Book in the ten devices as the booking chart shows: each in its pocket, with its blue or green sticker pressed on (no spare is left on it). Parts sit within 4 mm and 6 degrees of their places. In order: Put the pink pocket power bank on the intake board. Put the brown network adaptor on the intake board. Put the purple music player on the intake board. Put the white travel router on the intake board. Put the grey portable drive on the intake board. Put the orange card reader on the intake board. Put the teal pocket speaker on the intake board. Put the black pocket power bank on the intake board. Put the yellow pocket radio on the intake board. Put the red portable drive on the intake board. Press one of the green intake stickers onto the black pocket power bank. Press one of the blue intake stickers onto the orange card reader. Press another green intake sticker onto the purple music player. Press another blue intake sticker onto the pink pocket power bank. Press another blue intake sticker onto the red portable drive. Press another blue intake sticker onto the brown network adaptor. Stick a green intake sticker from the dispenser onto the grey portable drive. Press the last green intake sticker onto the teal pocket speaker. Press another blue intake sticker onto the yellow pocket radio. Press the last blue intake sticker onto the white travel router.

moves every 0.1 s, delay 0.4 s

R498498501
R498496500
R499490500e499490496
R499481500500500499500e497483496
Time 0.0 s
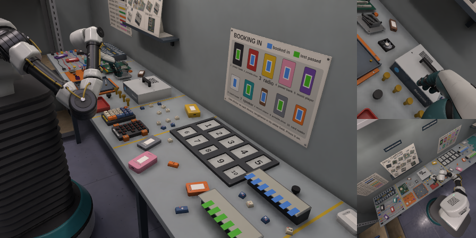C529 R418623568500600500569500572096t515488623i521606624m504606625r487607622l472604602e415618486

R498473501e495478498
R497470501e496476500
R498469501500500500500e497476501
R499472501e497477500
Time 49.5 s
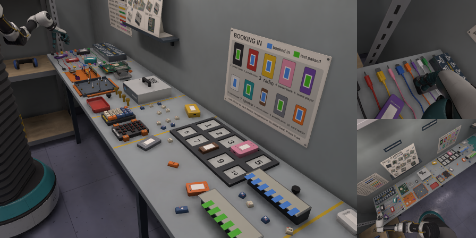C529 R297635751500600500546500589096t515489624i523603625m506604625r490540566l478539560e277597650

R485533502501506500500
R492534501501504500500
R496530499
R499521499
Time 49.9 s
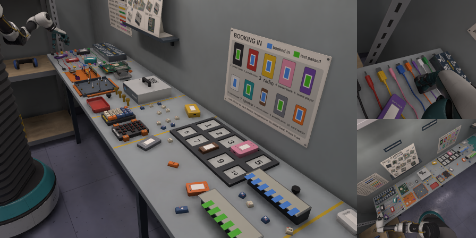C529 R295638751500600500549500587096t515489624i523604625m506604625r490540566l478539560e277597650

R500510499
hold
hold
hold
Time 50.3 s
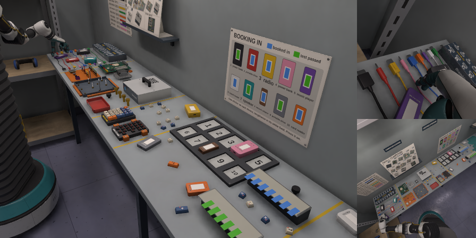C529 R292651752500600500553500585096t515489624i523605625m506605625r490540566l478539560e275596650

Rt500504501i500494501m500495500
R499498499
Rt500507501i500494500
Rt500505500i500496500m500495500
Rt500504500i500496500
Rt500498500i500501500m500495500
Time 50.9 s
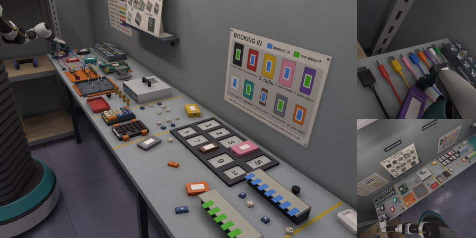C529 R292653752500600501553500585096t515490624i523603625m506604625r490540566l478539560e275595651

Rt500509502i500496501m500497500l500500499
Rt501529502i499487502m500489500r500500498l501501498
Rt502548497i499477501m500481499r500500497l501500497
Rt503550494i499475500m500477497r500500497l501501497
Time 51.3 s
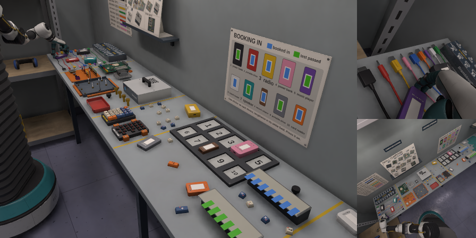C529 R292653752500600500553500585087t515495624i523597625m506598625r490540566l478539560e275595651

R499491499t503548494r500500497
R499484497t503536494i499484499m500483498r500500497l501500498
R502468498t501516494i499483497m500488499r500500497l500500498
R507456496t502519489i499476493m499477495r500500497l500500498
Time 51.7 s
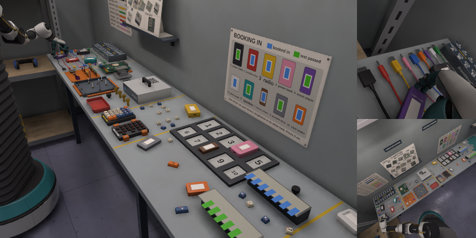C529 R292653752500600501553500585083t515498625i523596626m506596625r490540564l479539558e275595651

R516458491t498488505i501497500m500500502r500500505l500500505
R516473492t497484507i502501502m501501503
Rt498486507m501502504
Rt499498502i500497501m500497501l500500501
